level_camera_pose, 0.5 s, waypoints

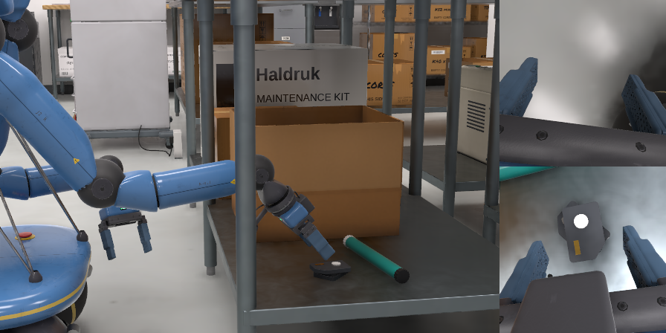R 146 498 1517, 60 78 18, 29 0 -96, 86. L -314 596 1782, 27 88 -39, -78 -3 -62, 94. Camera 800, 0 21 98, 100 1 0
R537624629560578518529500404086 L421649695527588461422497438094

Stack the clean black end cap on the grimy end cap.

R528617627560578518528500404094
